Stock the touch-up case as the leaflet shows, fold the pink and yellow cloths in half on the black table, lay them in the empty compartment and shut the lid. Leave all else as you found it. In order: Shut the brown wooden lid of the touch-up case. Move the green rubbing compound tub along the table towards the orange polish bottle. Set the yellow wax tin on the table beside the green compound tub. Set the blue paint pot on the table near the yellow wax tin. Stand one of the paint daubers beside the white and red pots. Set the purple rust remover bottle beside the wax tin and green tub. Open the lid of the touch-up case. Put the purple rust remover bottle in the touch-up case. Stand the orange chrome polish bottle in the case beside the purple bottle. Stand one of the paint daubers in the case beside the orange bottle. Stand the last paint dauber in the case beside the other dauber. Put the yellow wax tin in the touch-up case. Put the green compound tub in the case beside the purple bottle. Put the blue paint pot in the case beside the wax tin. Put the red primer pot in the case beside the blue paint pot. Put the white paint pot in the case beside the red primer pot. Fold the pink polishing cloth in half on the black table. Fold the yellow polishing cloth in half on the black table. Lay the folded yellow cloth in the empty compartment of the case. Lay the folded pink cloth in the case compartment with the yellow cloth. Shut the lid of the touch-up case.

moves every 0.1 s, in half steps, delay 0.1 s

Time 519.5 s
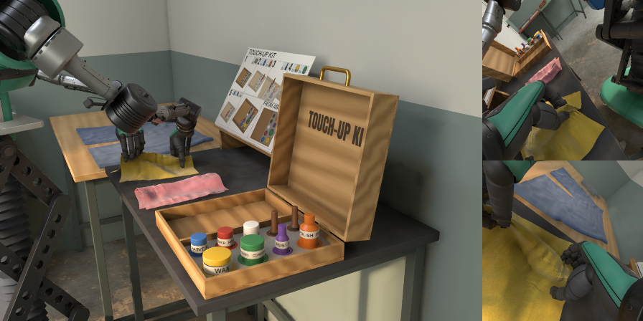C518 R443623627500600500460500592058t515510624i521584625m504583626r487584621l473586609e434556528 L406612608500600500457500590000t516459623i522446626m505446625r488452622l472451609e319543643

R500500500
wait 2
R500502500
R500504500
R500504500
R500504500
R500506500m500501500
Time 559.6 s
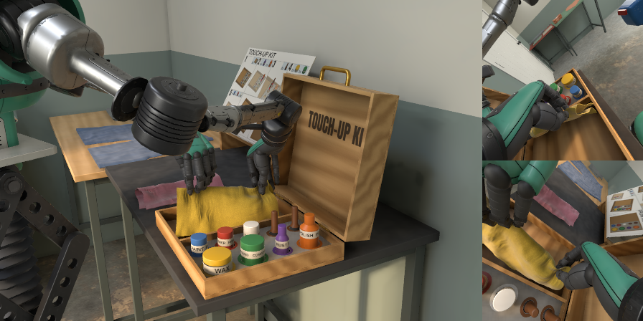C518 R509603506505599490461511591000t516543623i522555627m508553626r487547622l473549609e473538423 L470596495505599489457512590000t515459623i521446625m503447625r487452622l473450609e386540559

R489512524496500498500 L487516526496500498500
R489512524496500498500 L487516526494500498500
R487512526496500498500 L489518524
R487512524496500498500 L489520522496500498500
R489512522496500498500 L489522522
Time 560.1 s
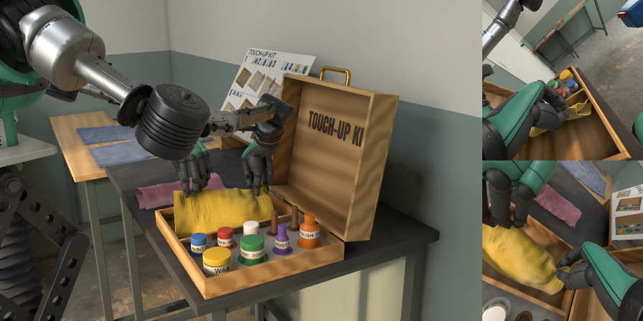C518 R506606512506599486461515591000t516543623i522555627m508553626r487547622l473549609e473542428 L467600501507599485458516589000t515459623i521446625m503447625r487452622l473450609e381543563

R489514520 L489522520496500500500
R489514522498500498500 L491524520
R491514520 L491526520
R489518522 L491526518498500498500
R489520520498500500500 L492526516
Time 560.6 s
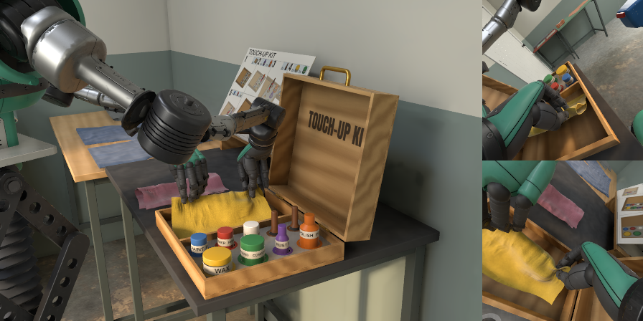C518 R503610518508598483461518590000t516543623i522555627m508553626r487547622l473549609e473545433 L464606506507598483458518589000t515459623i521446625m503447625r487452622l473450609e377546564

R489518520 L494528514
R492516516 L496526510
R494516514 L496522508
R496514510 L496520506
R496510508 L498516504
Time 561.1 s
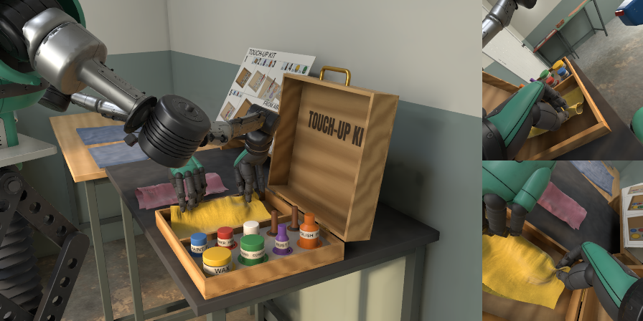C518 R501615522508598482461519590000t516543623i522555627m508553626r487547622l473549609e472548438 L463613509508598482458519589000t515459623i521446625m503447625r487452622l473450609e375549564

R498508504 L500510502
R500504502 L500504502
hold
hold
hold
Rt503529484i497479490m497488494r500501500l499501500 Lt505470484i498518491m501509495r500499500l499499500
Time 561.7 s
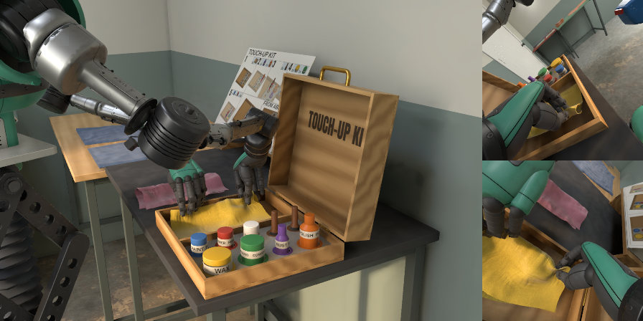C518 R500617524508598483461519590000t516543623i522555627m508553626r487547622l473549609e472549439 L462615510508598482458519589000t515459623i521446625m503447625r487452622l473450609e374550563

Rt501512494i498492496m497497497r500508500l500506500 Lt503485493i499507496m501501498r500493500l499494500
Rt500492500i499507499m498509499r500515500l500513500 Lt501505501i498494500m501492500r499484501l499489501
Rt500484502i499514500m500512499r500517500l500517500 Lt500513502i499490501m501489501r500489500l500486500
Rt500481503i500512499m500513500r500511500l500510500 Lt500516503i499490501m500490501r501492499
Rt500488501i500506499m500507500r500506500l500507500 Lt500510501m500495500r501496499l501494499
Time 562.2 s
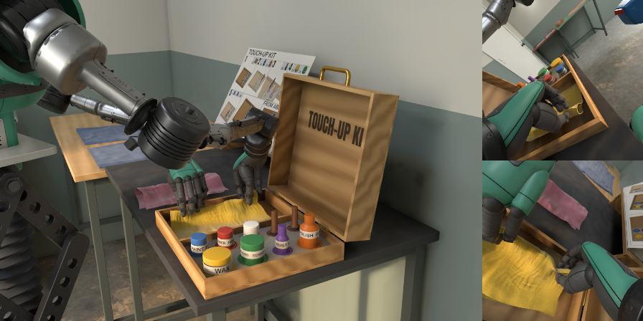C518 R500617524508598483461519590015t515533624i521565626m504563625r487564622l472564610e472549439 L462615510508598482458519589012t515465624i522439625m504438625r487439622l472437610e374550563

Rt500497500i500500499m500502500 Lt500503500i499498500m500499500
Ri500499500
Lt500499500
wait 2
R498490500 L500490498
R498478500 L500478498502500500500
R500460500502500500500 L500464498
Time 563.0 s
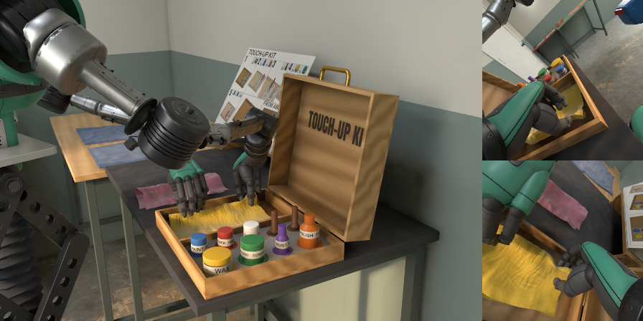C518 R500616524508598483461519590024t515527624i521567625m504567625r487567622l472568610e472549439 L462615510508598482458519589021t515471624i521435626m504435626r487435621l473433609e374550563

R500450500504500500500 L498454500504500502500
R496446506504500502500 L494450506506500502500
R492452516504500502500 L490454516
R483462532504500502500 L481468529504500502500
R477476543504500502500 L475480541504500502500
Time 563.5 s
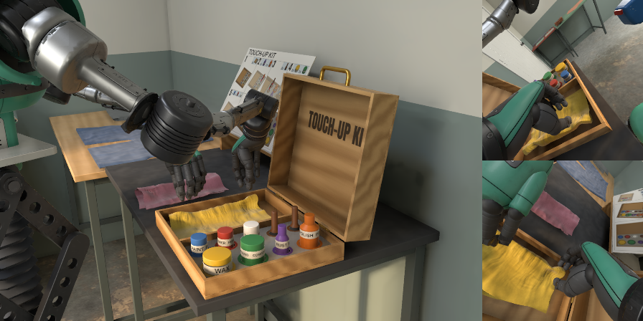C518 R499605525507599485461516591024t515527624i521567625m504567625r487567622l472568610e473545437 L462604511507599486457516589021t515471624i521435626m504435626r487435621l473433609e374545569

R472488553504500502500e503506532 L468490551504500502500
R470494559 L464496555502500502500
R470498561504500500500 L464498557502500502500
R468498561504500502500 L466496557504500502500
R468498559504500502500 L466496557504500502500
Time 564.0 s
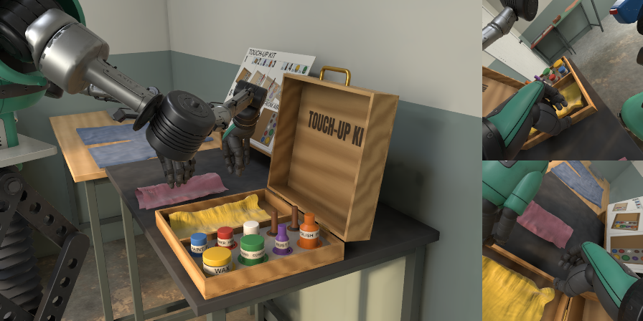C518 R493601539506599488461513591024t515527624i521567625m504567625r487567622l472568610e474547445 L454601524506599489457513589021t515471624i521435626m504435626r487435621l473433609e365542578

R468496561504500502500 L464498555504500504500
R470496561504500500500 L464498555
R468496561504500502500 L464498557504500502500
R468498561504500502500 L464498557504500502500
R468498561506500502500 L466498557504500502500
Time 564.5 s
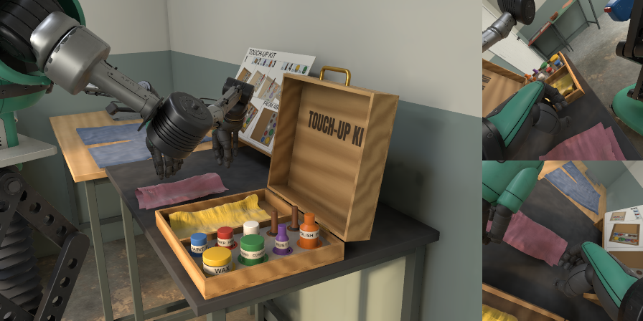C518 R485601555504600491460510591024t515527624i521567625m504567625r487567622l472568610e472550458 L444600539504600492457509590021t515471624i521435626m504435626r487435621l473433609e355540584

R468498559 L466500555504500502500
R470500559504500500500 L464504555504500502500
R470508557504500500500 L466510553504500502500
R470516555504500502500 L466518551
R470524553504500502500 L469526549502500502500
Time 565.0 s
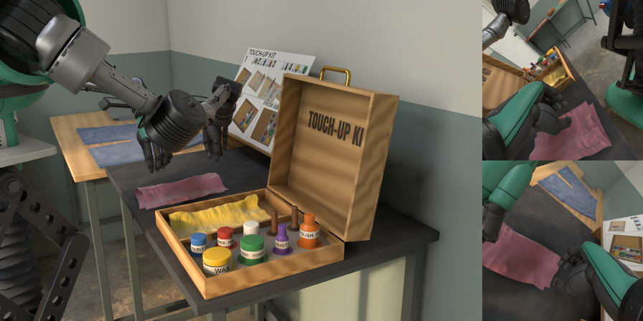C518 R477601570503600495460506592024t515527624i521567625m504567625r487567622l472568610e468551471 L435601553503600496456505590021t515471624i521435626m504435626r487435621l473433609e346538588

R472530551504500500500 L471530547504500502500
R475532545504500500500 L473530543504500502500
R479528537504500502500 L477526535
R485518528 L483520528502500502500
R491512518 L490512516
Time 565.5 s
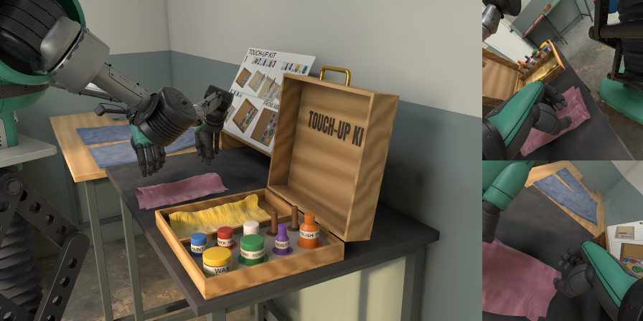C518 R470608583501600497460503592024t515527624i521567625m504567625r487567622l472568610e461551483 L428608565501600498456503590021t515471624i521435626m504435626r487435621l473433609e340538589

R496506508 L496506508
L498500502
hold
hold
hold
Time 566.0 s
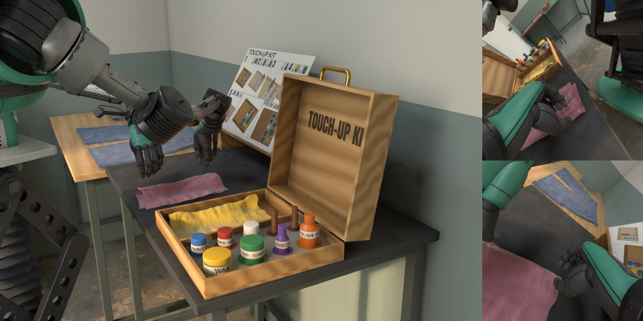C518 R469610585501600498460502592024t515527624i521567625m504567625r487567622l472568610e460551485 L426610567501600498456502590021t515471624i521435626m504435626r487435621l473433609e340538589

hold
R500502500t500494500i500506500m500506500r500506500l500507500 L502502498t500505500i500495500m500495500r500494500l500494500
R500504500t500491500i500509500m500509500r500509500l500510500 L502504498t500511500i500490500m500489500r500489500l500489500
R500508500502500500500 L504508496t500514500i500487500m500487500r500488500l500487500
R500510500 L506510494r500491500l500491500
R500512500 L506512494r500495500
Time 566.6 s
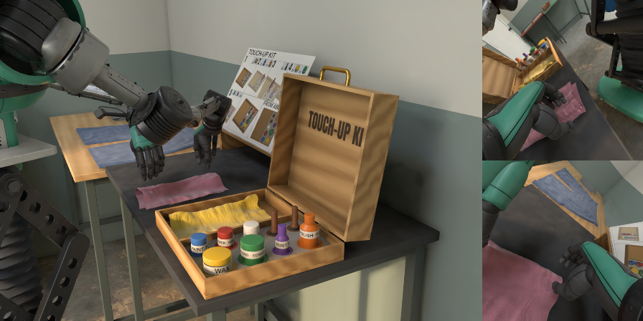C518 R469611585501600499460502592041t515519624i521575625m504575625r487576622l472578610e460551485 L427611567501600498456502590044t515482624i521424626m504423626r487424621l473421609e340539589

R500514500 L506512494
R500514500 L506514494500502500500
R500514500 L504514494
R500514500 L504514496
R500516500 L502516496
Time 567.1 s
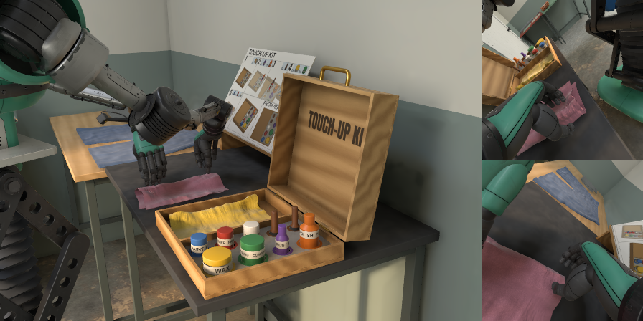C518 R469615585501600499460502592042t515518624i521575625m504576625r487576622l472578610e458552486 L429615565501600498457502590050t515486624i521421626m504421626r487420621l473418609e343541588

R500514500 L502516496
R500516500 L502516498
R500514500 L502514500
R500516500 L500516500
R500514500 L500516500
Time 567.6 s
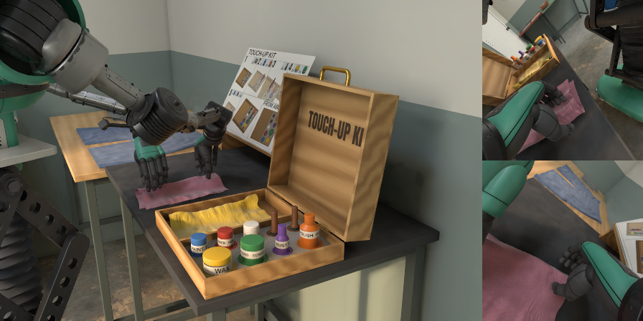C518 R469619585501600499460501592042t515518624i521575625m504576625r487576622l472578610e457552487 L429619565501600498457502590050t515486624i521421626m504421626r487420621l473418609e344542586

R500514500 L500516500
R500512500 L500514500
R500510500 L498512500
R500508500 L500508500
R500506500 L500506500
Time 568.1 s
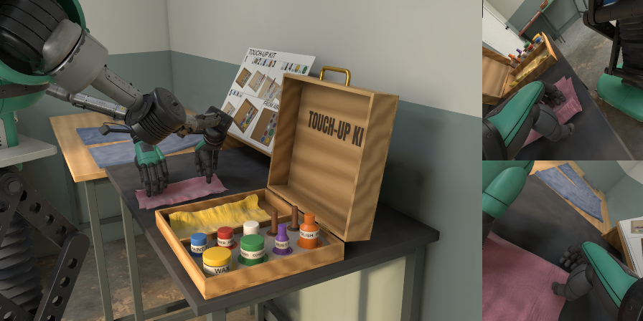C518 R469623585501600499460502592042t515518624i521575625m504576625r487576622l472578610e456552488 L429623565501600498457502590050t515486624i521421626m504421626r487420621l473418609e345544585

hold
R500500500
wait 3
R500502500 L500502500
hold
R500502500 L500504498
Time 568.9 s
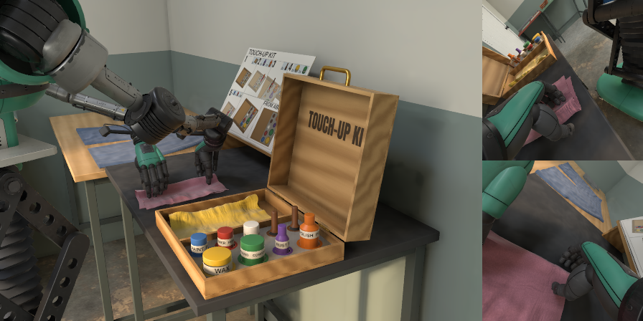C518 R469624585501600499460502592042t515518624i521575625m504576625r487576622l472578610e455552489 L429623565501600498457502590050t515486624i521421626m504421626r487420621l473418609e345544585

R500502500
R500504500 Lm500499500
Li500499500
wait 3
R502504498t500506500i500495500m500495500r500494500l500496500 Lt500494500i500506500m500506500r500506500l500506500
R502504494t500512500i500490500m500489500r500488500l500490500 L500502498t500488500i500511500m500511500r500511500l500512500
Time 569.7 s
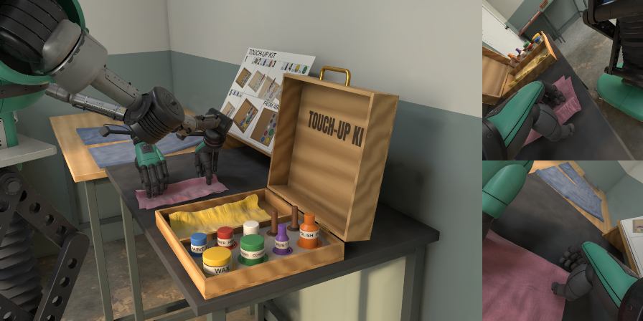C518 R469624585501600499460502592042t515518624i521575625m504575625r487576622l472578610e455552489 L429623565501600498457502590050t515486624i521421626m504421625r487421621l473419609e345544585

R504502490t500512500i500489500m500489500r500487500l500489500 L502502496t500488500i500513500m500512500r500512500l500512500
R504504490t500509500i500490500m500490500r500494500l501489500 L502504494t500489500i500513500m500512500r500512500l500512500
R504504492t501511497i500495499m500498499r500496500l501494500 L502504496t500490500i500507500m500506500r500505500l500505500
R502504492t502525491i499488496m500494497r500496500l500495500 L500504498502500500500t500496500i500508499m500506500r500505500l500505500
R502504492t504536484i499482493m500491496r500495500l500496500 L500504498t500496500
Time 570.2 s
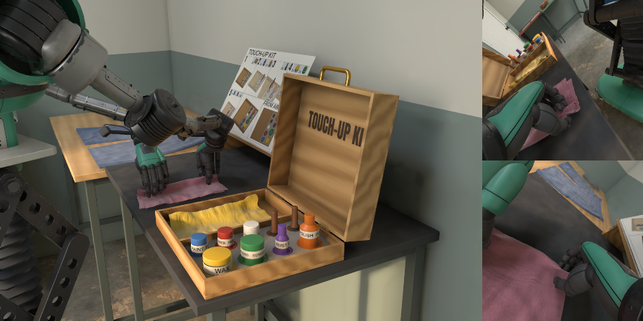C518 R470624583501600499460502592014t516533623i521561624m504562624r487563622l473563610e456553487 L430623563501600498457502590020t515470625i521434626m504437626r487436622l473435609e346545584

R504502492 L500504498t501494498i500508498m500503499r500506500l500506500
R504502492t503520490m501494499r500497499 L502504496t502480493i500513496m500505497r500507500l500506500
R504504492t502516492i499486495r500497499l500498500 L502504494t503475490i499516495m500507497l500505500
R504504490t501512495i499487496r500496500l500497500 L502502494t502484494i499510497m500505499
R504504488t500507498i500489497m500497500l500497500 L502500492t501490497i500506498m500502500
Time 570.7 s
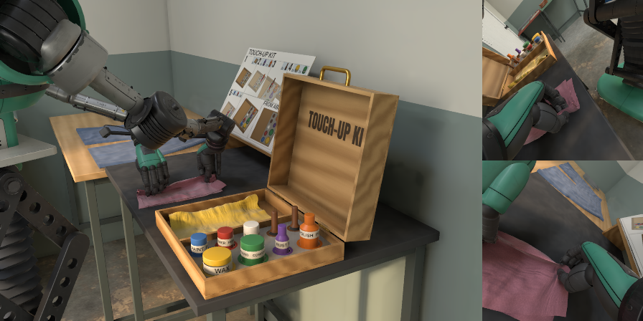C518 R470624582501600499460501592000t517546619i520559624m505556623r487557621l472559610e457554485 L430624563501600499457501590001t515460622i521445624m504443624r487445622l473443609e346545584

R506506488t500502500i500491498m500498500l500497500 L504502492t501493498i500505499r500502500l500502500
R506506488t499499501i500493498m500499500r500498500 L504502492t501496499i500503499m500501500
R506506488t499497502i500494499r500498500l500498500 L504502492t501498500i500502500r500503500l500502500
Rt499496502i500495499m499500501 Lt501499500i500501500l500502500
Rt499496502i500497499 Lt501500500
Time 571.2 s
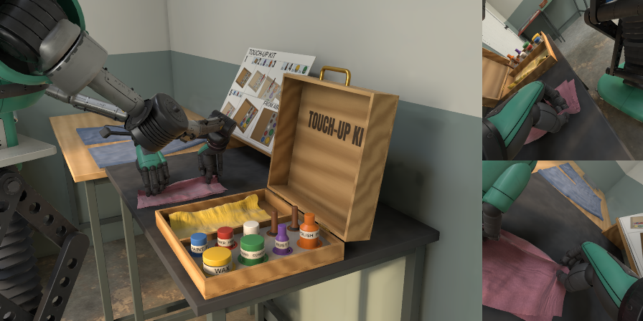C518 R471624580501600499460501592000t516543622i521558625m505556624r487553622l472555610e457555483 L431623562501600499457501590002t515462623i521446624m504444624r487447622l473445609e347545584

Rt499496501r500499500l500499500 Lt500500501i500499501m500499501
Ri500498500 L500504498t500501501
Rt499496501 Lr500501500
Rt499496501 Lm500501500r500502500l500501500
hold
Rr500499500 Ll500501500
Ri500499499 Ll500501500
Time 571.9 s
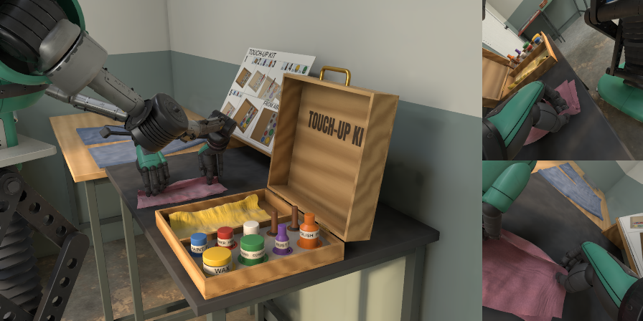C518 R471624580501600499460501592003t516539623i521557626m504556625r487552622l472554610e458555483 L431623561501600499457501590003t515463624i521447625m504444625r487450622l473447609e347545584

Rt500497501 Lt501491497i500503499m500502499
Ri500499500 L500502500t503479492i499510496m500506498
Lt505467483i499516492m500509496
Lt506465481i499518491m501509496
Lr500501500l500501500
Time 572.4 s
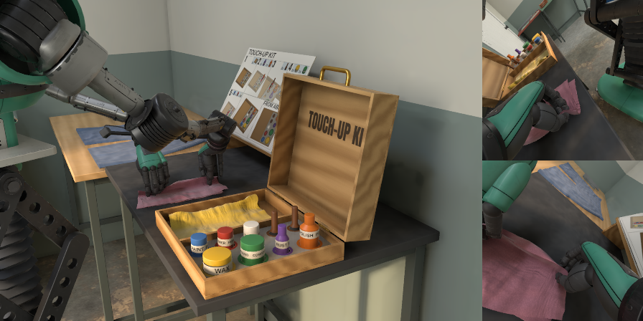C518 R471624580501600499460501592003t516538623i521557626m504556625r487551622l472554610e458555483 L431623562501600499457501590000t514460623i522447624m504447624r487450622l473448609e347545584

Lt506467482m501509496
Li499519491
hold
Li499520491m500510495r500501500l500501500
Lt507467482
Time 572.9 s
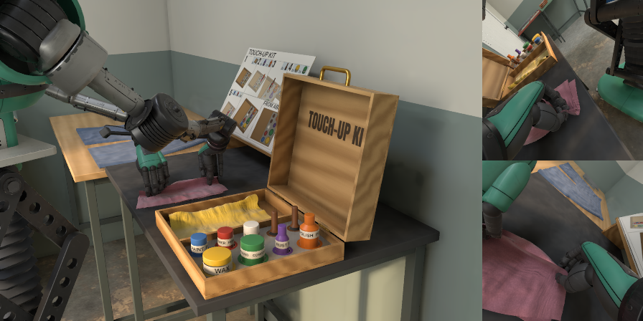C518 R471624580501600499460501592004t516538623i521557626m504556625r487551622l472554610e458555483 L431623562501600499457501590000t513459623i522447625m505446625r487451622l473449609e347545584

hold
Rt499497501i500501500m500502500r500502500l500501500 Lt507466481
R500506494500500500500t499492501i500506500m500507501r500509500l499509500 Li497520490m501511495r500501500l500501500
R502504492502500500500t499486501i500512500m500513500r500517501l500513500
R502504492t500485501i500514500m500513500r500518500l501513500
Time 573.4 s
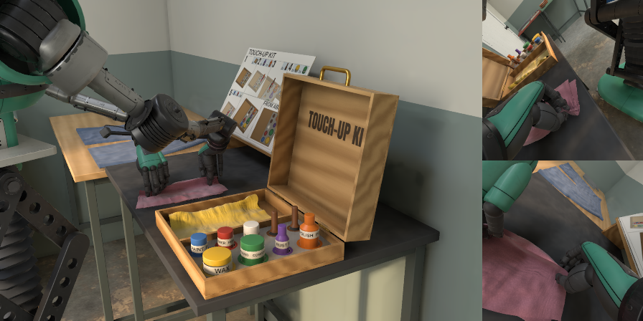C518 R471624579501600500460501592009t515536623i521560625m504561625r487557622l472559610e458555483 L431623562501600499457502590000t513459623i522448625m502447625r487452622l473450609e347545584

R500504492502500502500t500485501i500512500l500509500
R500506492t500487501i500505500l500508499
R502506492502500502500t500489501i500501500
R502506492t500490501i500499500
R500508492502500502500
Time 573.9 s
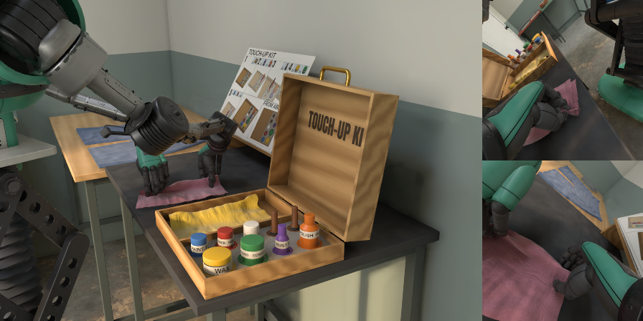C518 R472624578499600502460498592034t515523624i521573625m504572625r487572622l472574609e458556480 L431623562501600499457502590000t513458623i522448625m502447625r487452622l473451609e347545584

R500506492t500492501
R500506492502500500500
Rt501493501
hold
hold
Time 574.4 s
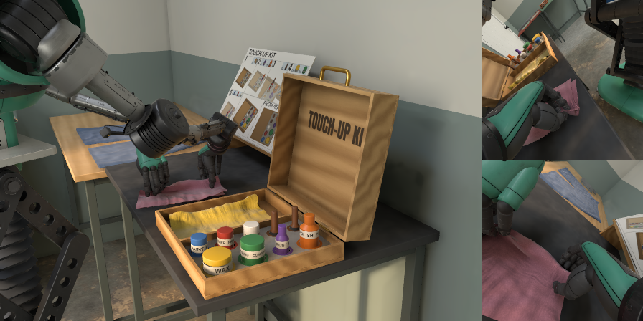C518 R471624578499600503460497592036t514521624i521572625m504572625r487572622l472574609e458557479 L431623562501600499457502590000t513458623i522448625m502447625r487452622l473451609e347545584

R502506494t501503501i500494500m500494500r500494500l500493500
R502506492t501510500i500489500m500489500r500489500l500489500
R504506490t500511500i500492500m500493500r500494500l501494500
R502506490500500502500t500505500i500494500m500495500r500494500l501495500
R502506492t500505500m500497500
R502506494t500504500
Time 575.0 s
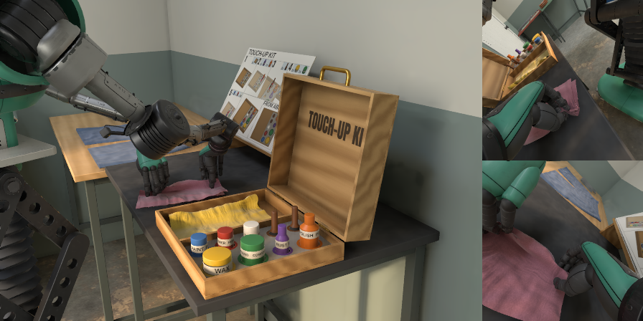C518 R472624576499600503460497592019t515529625i521563626m504563625r487563622l473565609e459557477 L431623561501600499457501590000t513458623i522448625m502447625r487452622l473451609e347545584

R502506494t501512496i499492497m501496498r500494499l500494500
R502506492t502524491i499485495m501492497r500493500l500493500
R502504492
R504502492498502500500t501512496i500490497m500496499
R504502492t500505499i500493498m500498500l500499500
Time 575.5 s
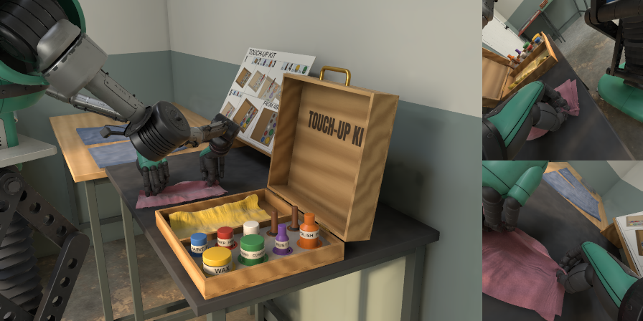C518 R473624575499600503460497592000t517543621i521557624m504556624r487555622l473557609e459557476 L431623561501600499457502590000t513458623i522448625m502447625r487452622l473451609e347545584

R504504492t500501500i500494499m500499500r500498499l500499500
R504504492t499499501i500495499l500498500
Rt499497501i500496499r501498500l500498500
R502506496t499497501m500499500l500498500
Rt499497501i499497499r500499500
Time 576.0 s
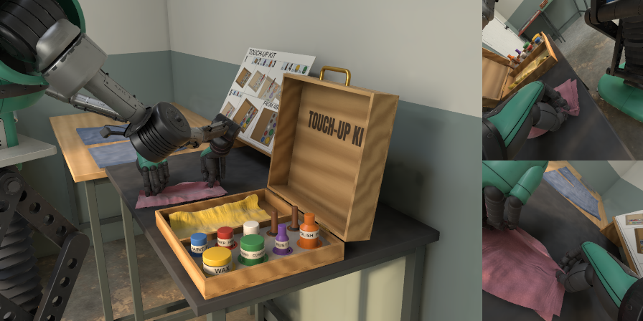C518 R473624573499600502461497592001t517541622i521557625m504557624r487552621l472554609e459557475 L431623561501600499457502590000t513458623i522448625m502447625r487452622l473451609e347545584

Rt499497501
Rt499497501i500498500
hold
Rm500500501
Rt500506498i499494498m500497500r500499500
R502504496t502519493i499487495m500494498
Rt504531485i499480491m500490496l500499500
Rt504530483i499479490m500490495r500499500
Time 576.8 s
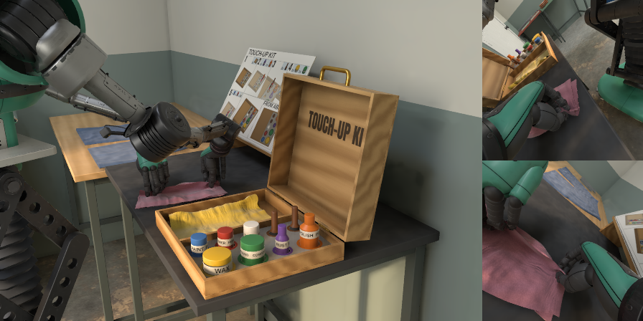C518 R473624573499600502461497592000t516541622i521555625m504555625r487551622l472553609e459557475 L431623561501600499457502590000t513458623i522448625m502447625r487452622l473451609e347545584

Rt505530483l500498500
Ri503478490m501490495r500499500
Rt506530483r500499500
Ri500477490r500499500
Rt504530483r500499500l500499500
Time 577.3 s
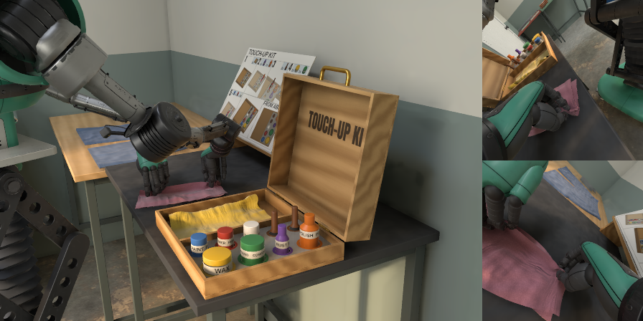C518 R474624573499600502461497592000t516543622i521555626m503553624r487549622l472551609e460557474 L431623561501600499457502590000t513458623i522448625m502447625r487452622l473451609e347545584

hold
Rt504531483m502490496r500499500
R498500498i498477489 L500500498
R498496496r500499500 L500496498
R498488496i498476489m500489495r500499500l500499500 L500488496
R500480496498498500500t504531482 L502478496
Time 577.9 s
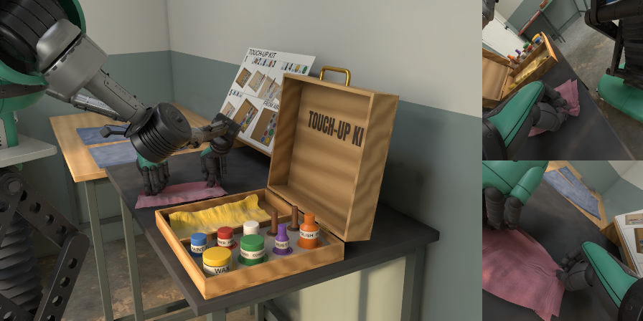C518 R473623573499600502461498592000t516543622i521555626m505553625r487548622l472550609e460558474 L431623561501600499457501590000t513458623i523448625m502447625r487452622l473451609e347545584

R500474496 L504472494
R500472496t504532482i498475489 L504472492
R502472494 L506474490
R504472492498500500500 L508472488
R506470490t505533482m502489494 L510468484
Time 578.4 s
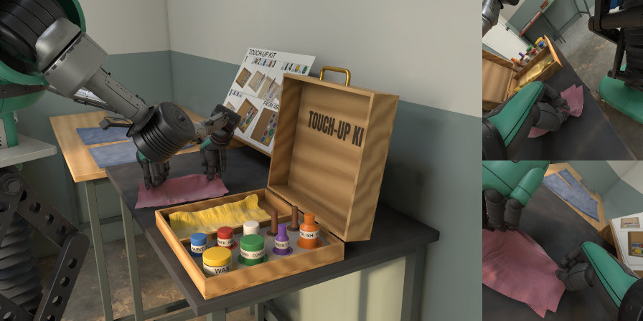C518 R474617571499600501460498592000t516543622i522555627m503552625r487547622l472549609e462557472 L432616559501600499457501590000t513458623i523448625m502447625r487452622l473451609e346542586

R506468488i497475488 L511466480500498502500
R510466486 L513466478
R510466484 L513466478
R510466484 L513468478
R510468484498500500500 L513470480
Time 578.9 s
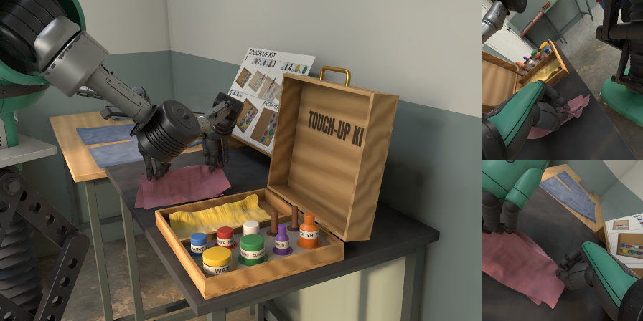C518 R476608568499600501460499592000t516544623i522555627m505553626r487547622l472549609e465555468 L435608554500600499456501590000t513458623i523448625m502447625r487452622l473451609e348540587

R510470484 L513470480
R510470484 L513472480
R510472484 L513472480502502500500
R510472484 L513472480
R512472484498500500500 L515472480
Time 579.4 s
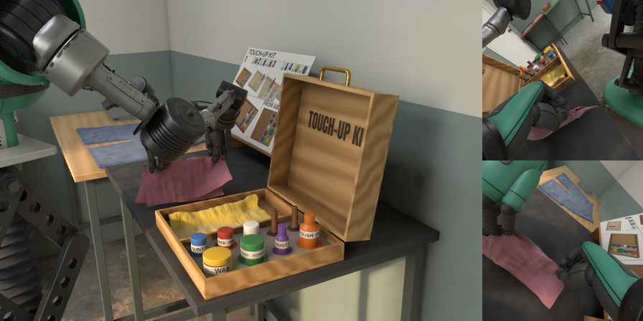C518 R479601564499600500460500592000t516544623i522555627m505553626r487547622l472549609e468553464 L439600549500600500457500590000t513458623i523448625m502447625r487452622l473451609e351537587

R512472484 L515472480
R512474484 L515472480
R512474484 L513472480
R515474482 L513472480
R515474482 L515472480
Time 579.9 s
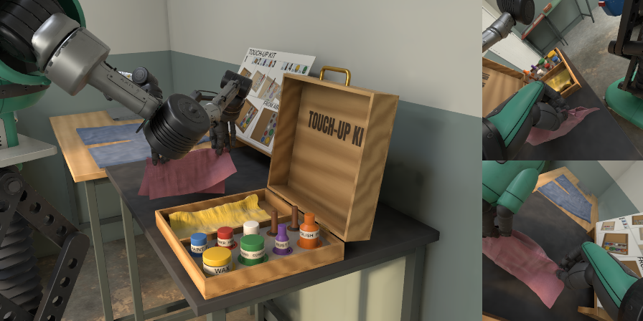C518 R482594560499600499460501592000t516544623i522555627m505553626r487547622l472549609e470551460 L442593544500600500457500590000t513458623i523448625m502447625r487452622l473451609e355535587

R515472482 L515474480
R515474482 L515474480
R513474482 L515472480
R513474482 L515472480
R512474484 L513474480
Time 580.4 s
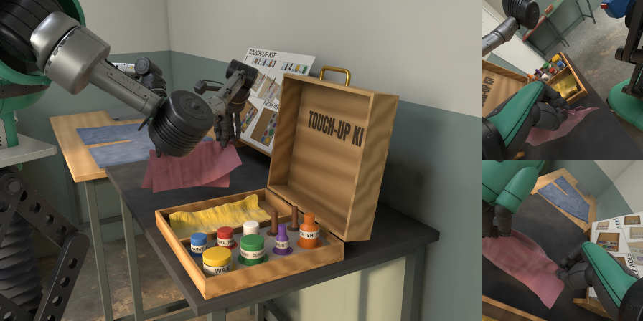C518 R486587555499600499460500592000t516544623i522555627m505553626r487547622l472549609e472549457 L446586539500600500457500590000t513458623i523448625m502447625r487452622l473451609e359533587

R512478486 L511478482
R510484488 L508482488
R506488492 L506488492
R502494496 L504492494
hold
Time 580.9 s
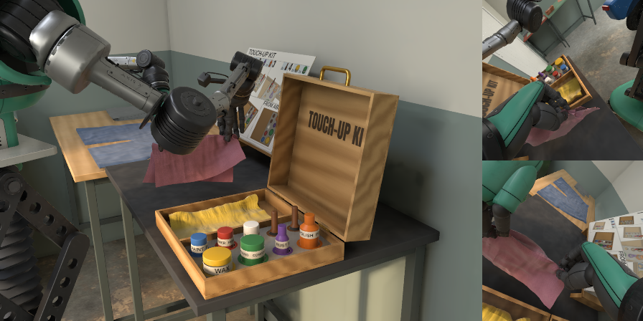C518 R489583553499600499460500592000t516544623i522555627m505553626r487547622l472549609e474547455 L449582536500600500457500590000t513458623i523448625m502447625r487452622l473451609e363531586

hold
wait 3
R500498500
R500498498
R502498494 L504498494
R506498488500500498500 L508498488
